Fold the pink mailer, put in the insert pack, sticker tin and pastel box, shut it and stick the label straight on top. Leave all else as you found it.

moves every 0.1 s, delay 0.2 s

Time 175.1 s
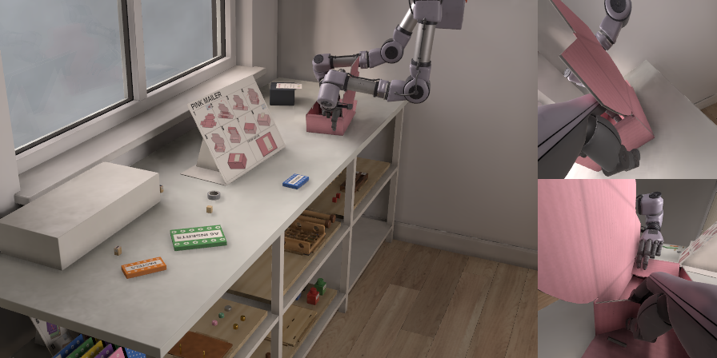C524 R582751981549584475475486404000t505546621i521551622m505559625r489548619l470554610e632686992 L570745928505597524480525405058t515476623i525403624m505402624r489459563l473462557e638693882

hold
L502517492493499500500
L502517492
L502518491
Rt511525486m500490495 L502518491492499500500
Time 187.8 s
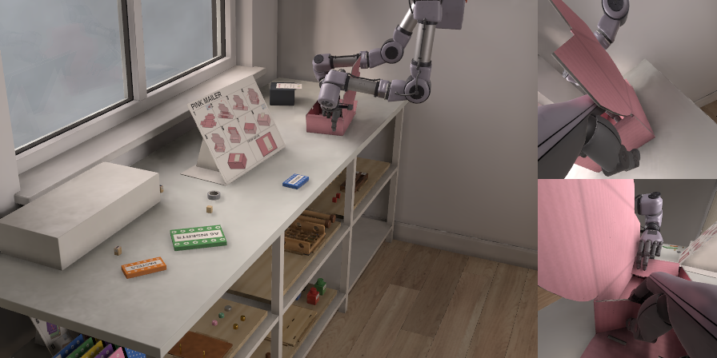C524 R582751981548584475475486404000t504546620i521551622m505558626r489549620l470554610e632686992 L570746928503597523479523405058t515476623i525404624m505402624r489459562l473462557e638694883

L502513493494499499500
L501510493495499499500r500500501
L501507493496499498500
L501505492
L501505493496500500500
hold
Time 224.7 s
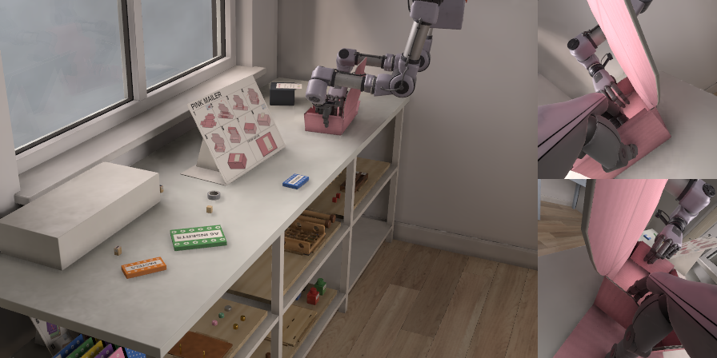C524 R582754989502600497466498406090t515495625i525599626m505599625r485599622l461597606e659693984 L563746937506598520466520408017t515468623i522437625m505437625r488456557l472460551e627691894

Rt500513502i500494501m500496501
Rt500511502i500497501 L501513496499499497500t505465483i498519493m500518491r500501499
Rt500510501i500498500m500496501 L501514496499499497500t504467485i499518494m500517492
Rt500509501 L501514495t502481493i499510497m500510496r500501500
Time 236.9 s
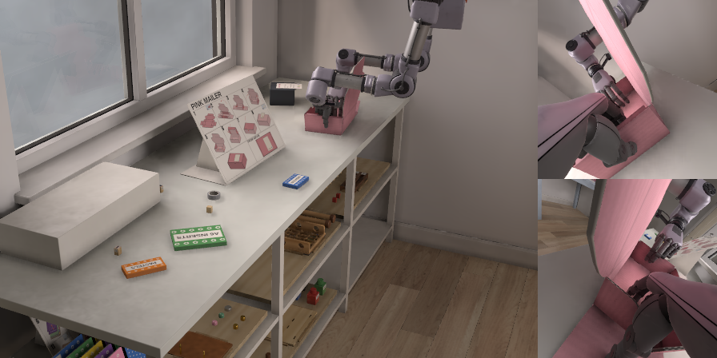C524 R581754988502600498467499406090t515493624i525598626m505599624r485599622l461597606e659693984 L563747936503598520465520408006t515464624i521443624m505444624r488455558l472460551e627692893

Lt501492498m500501500
hold
Lt501492498i500499501
hold
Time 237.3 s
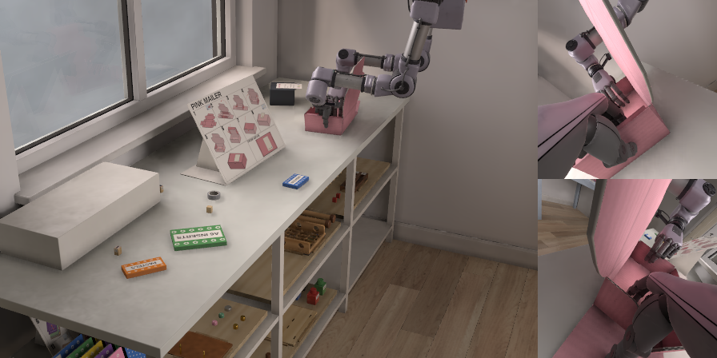C524 R581754988502600498467499406090t515493624i525598626m505599624r485599622l461597606e659693984 L563747937504598521465520408007t515465624i521442624m505444624r488455558l472460551e627692894

Lt501492498r500502499
R504510501t500506501i500497500m500497502r500498500l500498501 Lt501490497i500501499m500502499l500500501
R505508501499500499500t500513502i500493501m500495502 Lt502482494i500505498m500505497r500503500
R506505502498500499500t500523502i499489501m500492502r500496500l501497501 L502514497t503476491i499508497m500508496
R506503502497500500500t501529501i499488501m500490501 Lr500502499
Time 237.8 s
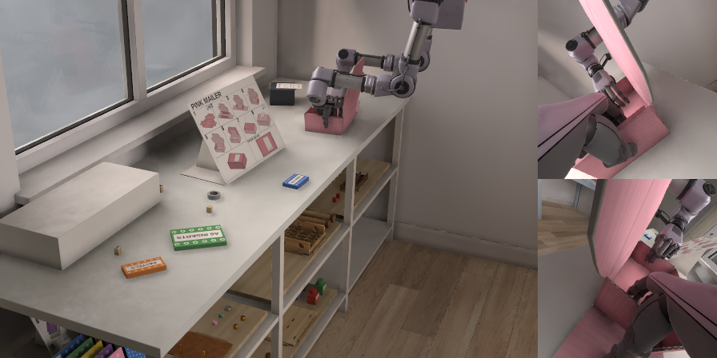C524 R582754989502600498467499406088t515494625i525595626m505600624r485597622l462595607e659693984 L563747937504598521465520408007t514465624i521443624m505444624r488455558l472460552e627692894

R506501500496500500500r500495500l501497501 Lr500501499l500500499
R505499498494500501500t502525499i500495500m500495500
R505499498494500501500t502515498i500497499m500496500r500495500l501496502
R504497500495500501500t501512497i500493499m500492500
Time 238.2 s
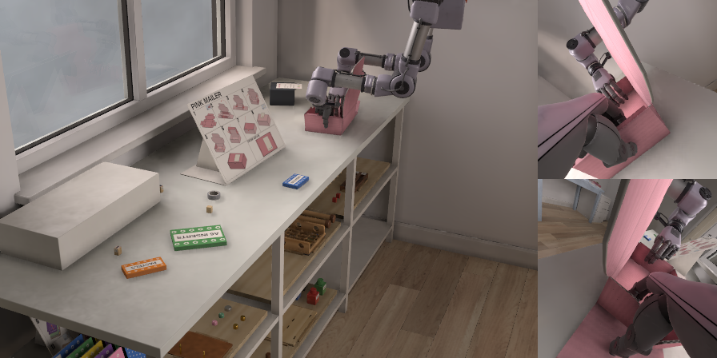C524 R583753989502600495467496406055t515517626i524583627m505590625r485592622l463592608e660693987 L563747937503598520465520408005t514465624i521445623m505445624r488455558l472460551e627692894

R504495500496500501500t500487499i500502499m500495500r501493500l501495501
R504494502496500501500t499479499i501506499m500499500r500496500
R504495502496500501500t499484500i500501500m500496500r501492500l501495500
R503495502497500501500t499489500i500501500m500499500r500498500l500498500
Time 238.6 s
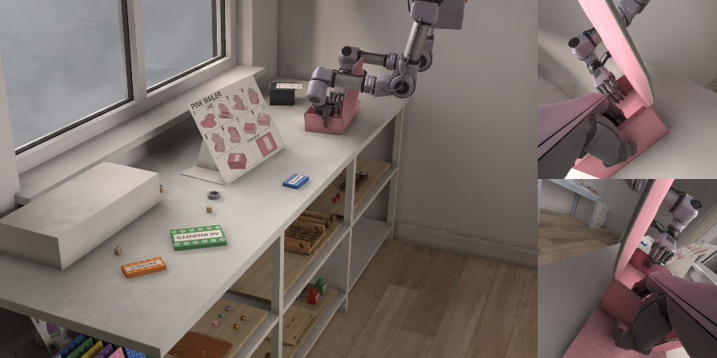C524 R585751989500599489467490406055t515513624i524582625m505584625r486585622l464586610e663693990 L562747936504598520465520408005t514465624i521445623m505445624r488455557l472460551e627692893

R503495502497500501500t500498500i500498500m500499500 L503513499
Rt500505501i500498500m500498500r500498500l501497500 L503511499
Ri500496500m500496500r500496500l501496500 L503509500
Rt500506500i500496500m500496500r500495500l501496500 L503507500
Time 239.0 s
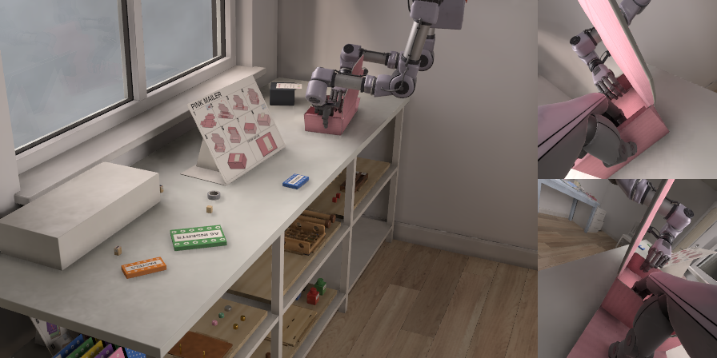C524 R585748990499599486467486407060t515507624i524581625m505582625r486582622l464583610e665693992 L562747936504598520466520408005t514465624i521445623m505445624r488456557l472460551e627692893

Rt500506500i500495500m500496500r500495500l501496500 L503505500
Ri500496500m500496500r500496500l501496500
Rt500505500r500497500l501497500
Rt500505500
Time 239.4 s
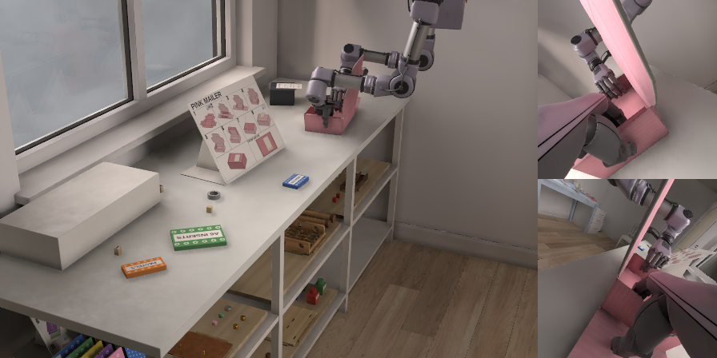C524 R585748990499599485467486407046t515515625i523575625m505575625r487576622l466576610e665694993 L563747936505598520466520408005t514465624i521445623m505445624r488456557l472460551e626692893

Rt500503500i500498500m500499500
Rt501509498i500494499m500497499
Rt500502500i500498500m500498500r500498500l500498500
Rt500501500m500499500r500497500l501497500
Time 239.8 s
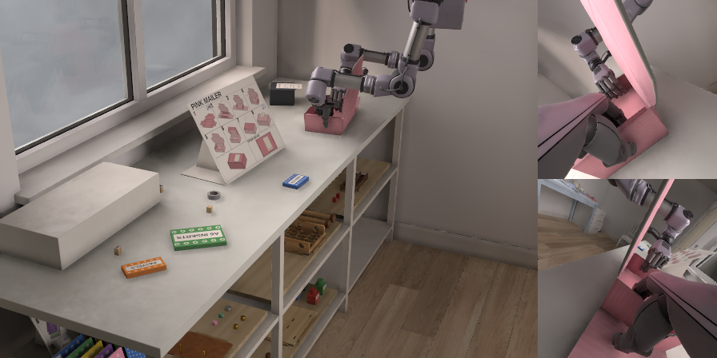C524 R585748990499599485467486407038t515520624i523572625m505574625r487575622l466576610e665693993 L563747936505598520466520408005t514465624i521445623m505445624r488456557l472460551e626692893

Rt500507499i500497499m500498500
Rt500499500i500499500m500501500
Rt500506499i500496500m500498500r500497500l501497500
R501500500t500498501i500501501m500499501r500499500l500499500
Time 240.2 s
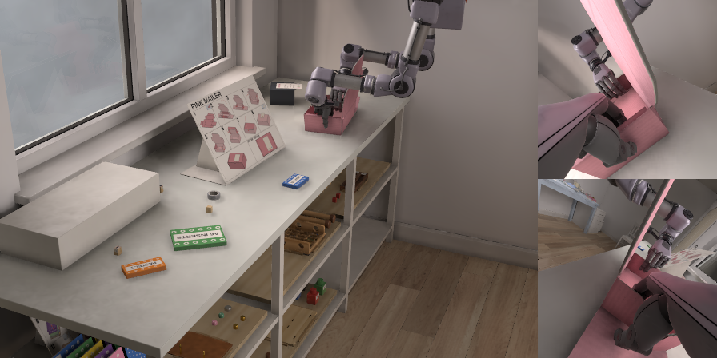C524 R585748990499599485467486407032t515524624i523570625m505572625r487572622l467573610e665693993 L563747936505598520466520408005t514465624i521445623m505445624r488456557l472460551e626692893

Rm500500501r500498500l501498500
Rt500508499i500495499m500497499
R501501500t500501500i500498500m500498499
Rt500502500i500497500m500495500r500497500l501496500
Rt500503500i500498500m500499500r500497500l501497500
Rt500499500i500499500r500499500l500499500
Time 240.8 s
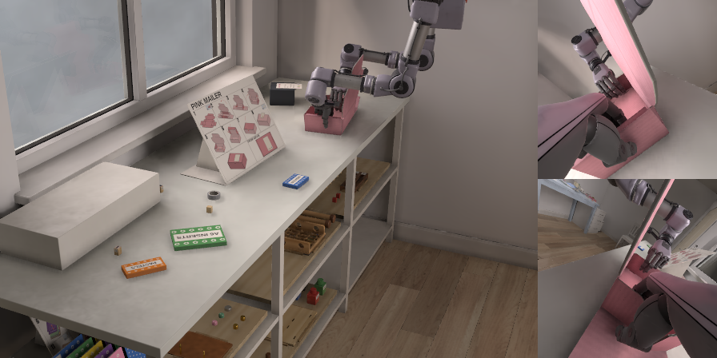C524 R585748990499599485467486407025t515528624i522567625m505569625r487569622l467570610e665693992 L563747936505598520466520408005t514465624i521445623m505445624r488456557l472460551e626692893

Rt500501500i500498500m500498500r500497500l500498500
Rt500501500i500498500m500496500r500496500l501497500
Rm500496500
Rt500504499i500497499m500500499
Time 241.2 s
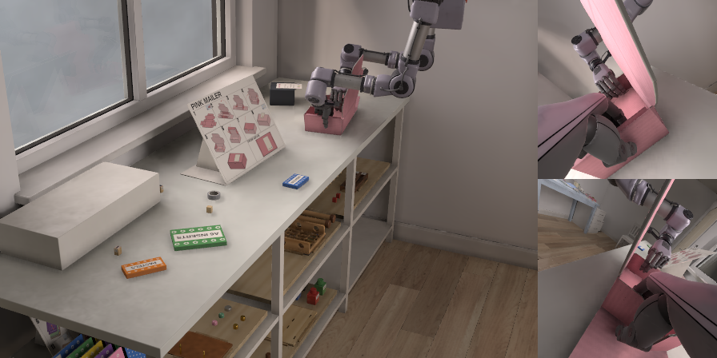C524 R585748990499599485467486407021t515529624i522564625m505566625r488565622l468566610e665693992 L562747936505598520466520408005t514465624i521445623m505445624r488456557l472460551e626692893

Rt501511497i499494498m500498499
Rt500500501i500500501m500499501
Rt500502500i500499500m500499500
Rt499495502i500503501m500501501
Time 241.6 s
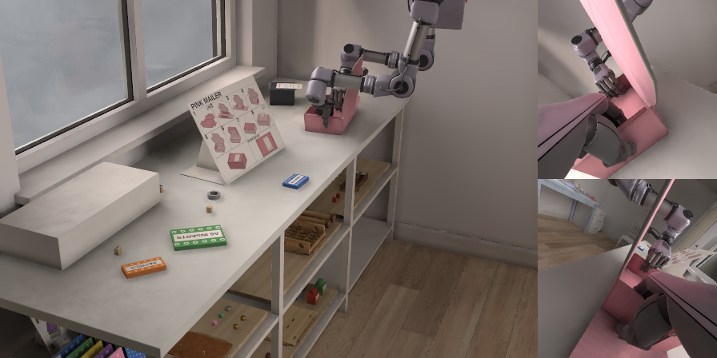C524 R585748990499599485467486407011t516536622i522560624m505564624r488563621l468564610e665693992 L562747936505598520466520408005t514465624i521445623m505445624r488456557l472460551e626692893

Rt500501500i500499500m500499500r500498500l500498500
Rt501508498i500495499m500497500l501497500
Rt500501500i500498500m500497500r500498500 Lt505476490r500501499
Rt500502500i500499500m500499500
Rt500507498i500497499m500498499r500497500l501497500
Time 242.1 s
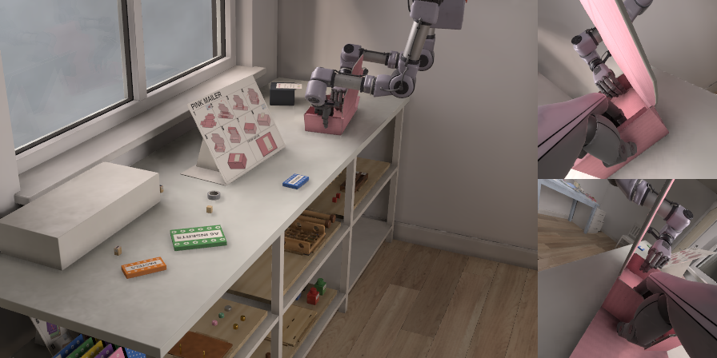C524 R585748990499599485467486407008t516537623i521559624m505562625r488561621l469562610e665693992 L562747936505598520466520408005t514464624i521445623m505445624r488456557l472460551e626692893

Rt499499501i500499500m500497500
Rt500499500m500499500
Rt501506498i500496499m500498500r500497500l501497500
Rt502518493i499490497m500495498r500499500l500500499
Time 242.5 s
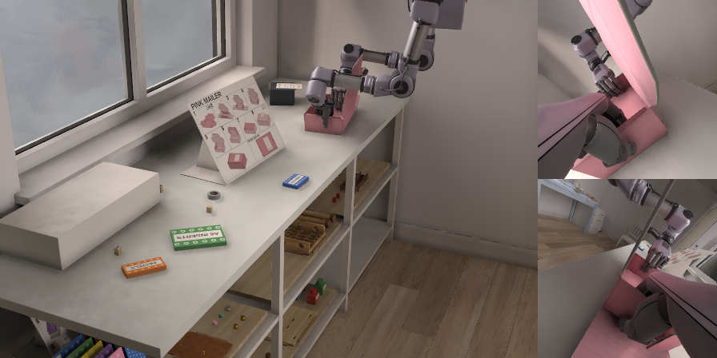C524 R585748990499599485467486407005t515539623i521558625m505559625r488559621l469559610e665693992 L562747936505598520466520408005t514464624i521445623m505445624r488456556l472460551e626692893

Rt502519492i499490496r500496500l501497500
Ri499489495m500496498
Rt502514494i499487495m500495498l501497500
Rr500496498
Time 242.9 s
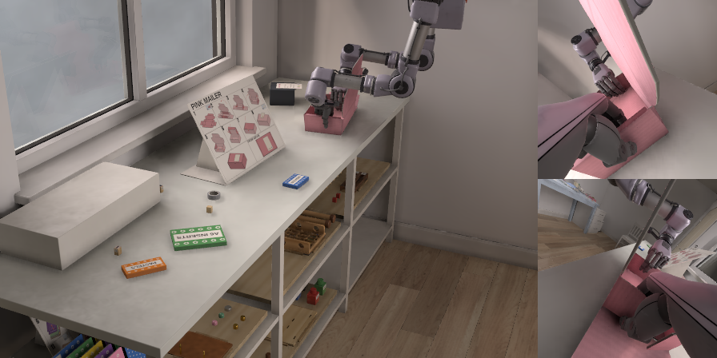C524 R585748990499599485467486407000t515544622i521557624m505557624r488556622l470556610e665693992 L562747936505598520466520408005t514464624i521445623m505445624r488456556l472460551e626692893

hold
Rt502516493r500497499l500499500
hold
hold
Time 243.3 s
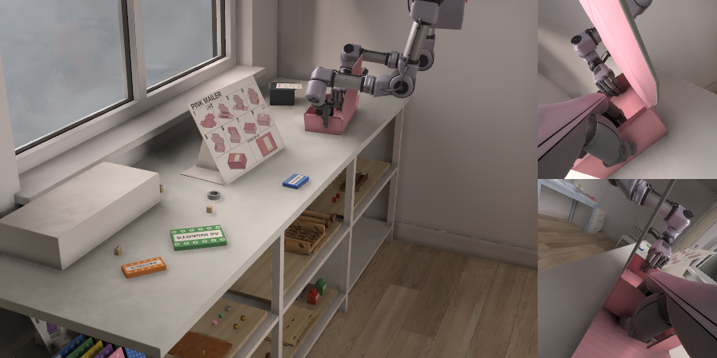C524 R585748990499599485467486407000t515543622i521556625m505556624r489555622l470554609e664693992 L562747936505598520466520408005t514464624i521445623m505445624r488456556l472460551e626692893

R500501500499500498500
R500503500499499496500
R499503500499499496500 L503506500
R499503500499499496500 L503507499
R499504500498500496500 L503509499
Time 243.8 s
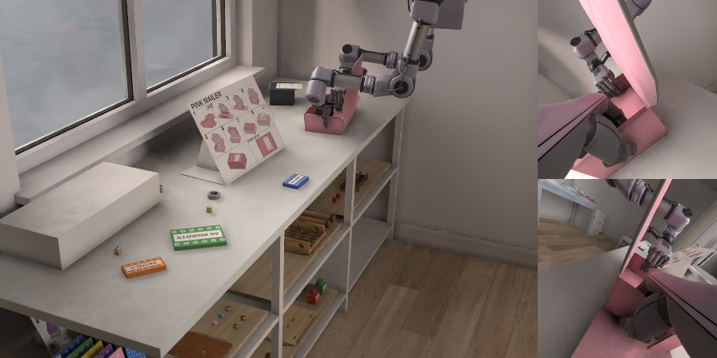C524 R585749990504599484467486407000t515543622i521556625m505556624r489555622l471554609e662693993 L563747936505598520466520408005t514464624i521445623m505445624r488456556l472460551e626692893

R498503500498500496500 L503510499
R499502501 Lt503477491
hold
R501501500
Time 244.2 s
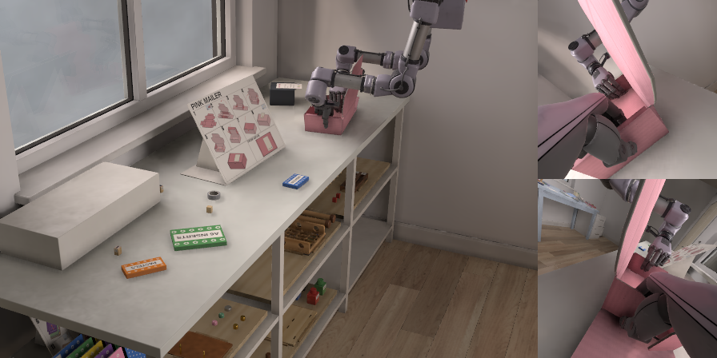C524 R584750990508598482467486407000t515543622i521556625m505556624r489555622l471554609e659693994 L562747936505598520466520408005t515464624i521445623m505445624r488456556l472460551e626692893

hold
hold
L503511498
L503512498t503479492i500504498m500506497
L503513498
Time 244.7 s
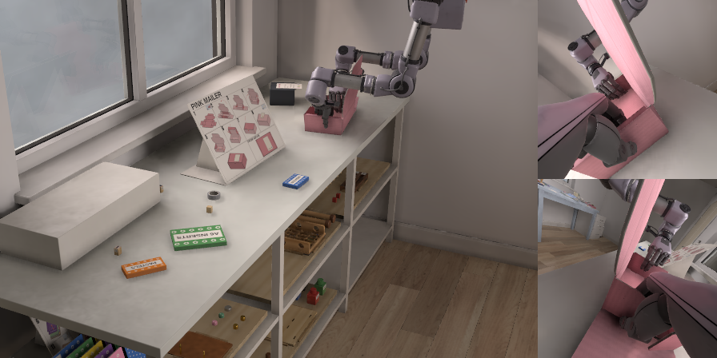C524 R584750990508598482467486407000t515543622i521556625m505556624r489555622l471554609e659693994 L562747936504598520466520408005t514464624i521445623m505445624r488456556l472460551e626692894

L503514498t503480492m500505497
R501501500500500499500 Li500503499
hold
Rt503515494m500497499r500497499
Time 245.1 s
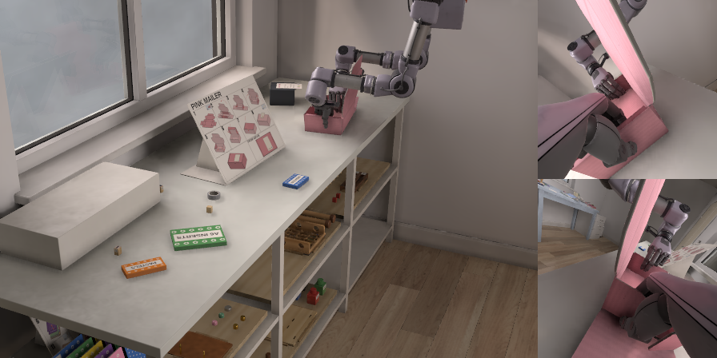C524 R584750990508598482467486407000t515543622i521556625m505556624r489555622l471554609e659693994 L562747936504598520465520408005t515464624i521444623m505445623r488456556l472460551e627692893

hold
hold
R501502499 L504512498
R501504499t502514494 L504510498
R502506499t502513495i499489496 L504508498
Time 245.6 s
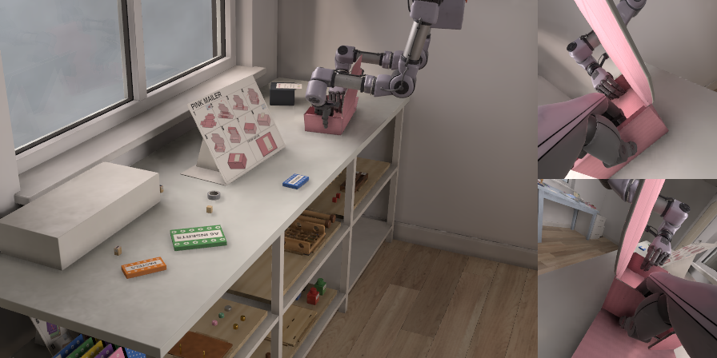C524 R584750990509598482467486407000t516543622i521556625m505556624r489554622l471554609e658693994 L562747936504598520465520408005t515464624i521444623m505445623r488456557l472460551e627692893

R502506499 L504507498
R502505499m500498499 L503506498
R501505499i499490496
R501506499
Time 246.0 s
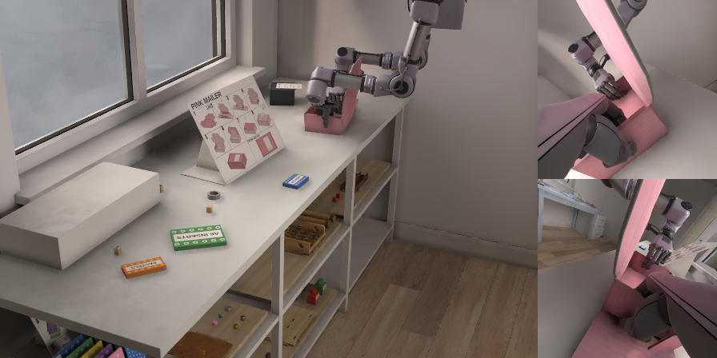C524 R584752990509598482467486407000t515543623i521556625m505556624r489554622l471554609e658693994 L562747936505598519466520408005t514464624i521444623m505445623r488455557l472460551e626692894

R501506499
L503508497t503481493
L503509497
L503511497
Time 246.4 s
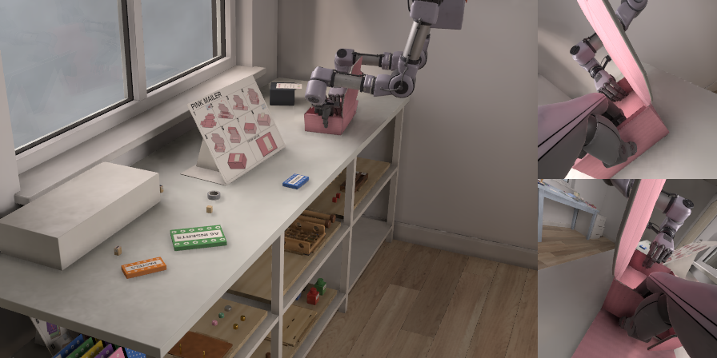C524 R584754990508598482467486407000t515543623i521556625m505556624r489554622l471554609e658693994 L562747936505598520466520408005t515464624i521444624m505444624r488455557l472460551e626692894

L503512497
L503513497
L503514497
hold
L504514497
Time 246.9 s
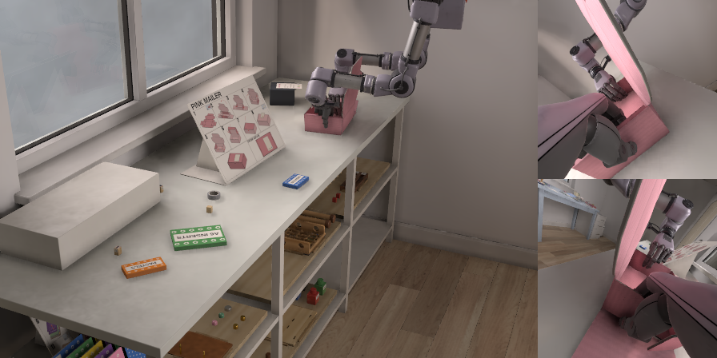C524 R584754990508598482467486407000t515543623i521556625m505556624r489554622l471554609e658693994 L562747937504598520465520408005t515464624i521444624m505445624r488455557l472460551e626692894

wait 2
Rt501506498i500495498m500499500r500499499 L504513497t502479492i500505498m500507497
Rt500500499i500499500m500499500r500499500 L504512498
Rt500499500i500501500m500501500r500501500l500501500 L504510498t503478492
R502501500500500500500 L504509499
R501497500501500501500 L504508499
R501491500501500502500m500501500l500501500 L504507499
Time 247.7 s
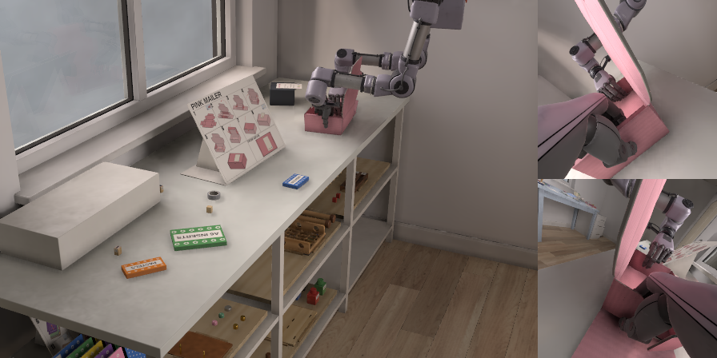C524 R584754990508598482467486407000t515541622i521557625m505556624r489555622l470554609e658693994 L562747937504598520466520408005t515464624i521444623m505445624r488455557l472460551e627692894

R500487500501499503500t500497500i500503500m500503500r500503500l499503500
R500487501501499503500t500498500i500502500m500502500r500502500l500502500
R500487501501499503500t500497500i500502500m500502500r500503500l499502500
R501488501t500496501i500502500r500504500l499504500
